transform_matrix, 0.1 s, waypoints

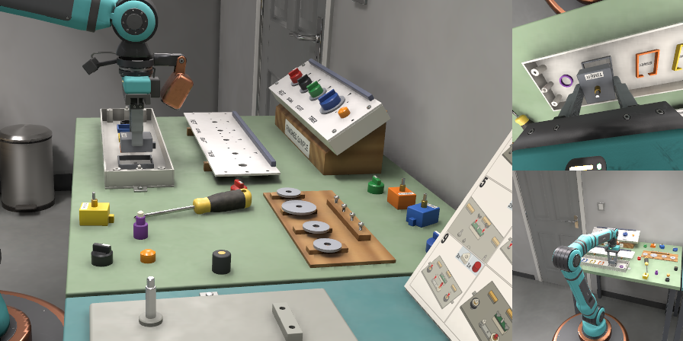R 403 81 65, 0 -1 -100, -33 94 -1, 53. Base. Camera 775 -1249 448, -10 95 -31, 99 11 4
matrix: -0.943 -0.333 -0.001 0.403 -0.333 0.943 -0.006 0.081 0.003 -0.006 -1.000 0.065; gripper: 0.053
base: 0.000 0.000 0.000

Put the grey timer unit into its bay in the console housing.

matrix: -0.944 -0.329 -0.003 0.400 -0.329 0.944 -0.002 0.085 0.004 -0.001 -1.000 0.055; gripper: 0.043
